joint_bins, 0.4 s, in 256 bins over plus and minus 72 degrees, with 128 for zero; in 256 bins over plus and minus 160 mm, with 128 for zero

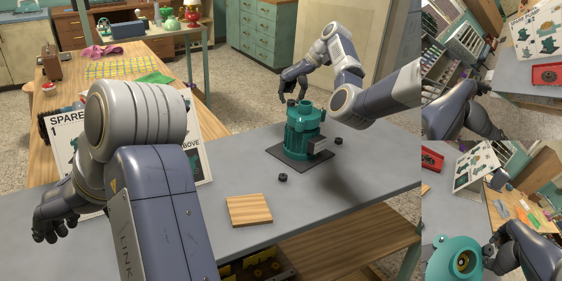R joints 38 56 34 56 9 -97 -77, 486 -572 184, 1 -1 -100, 96 29 0, 17, tips 15 24 124, 15 69 126, 6 43 73, -10 39 63, -21 39 58. L joints 50 66 -55 107 47 -99 35, 513 239 329, 0 0 -100, -100 -3 0, 96, tips 15 12 123, 21 -106 124, 4 -106 125, -13 -107 122, -28 -104 102. Torso joints 662. Base. Camera 224 432 667, 42 -73 -53, -88 -47 -4

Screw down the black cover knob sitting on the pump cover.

141 147 119 86 130 120 89 32 129 130 128 128 126 128 128 128 128 128 129 129 128 128 129 128 128 128 128 128 128 128 255 128 128 128 128 128 128 128 128 128 128 128 128 128 128 128 128 128 128 128
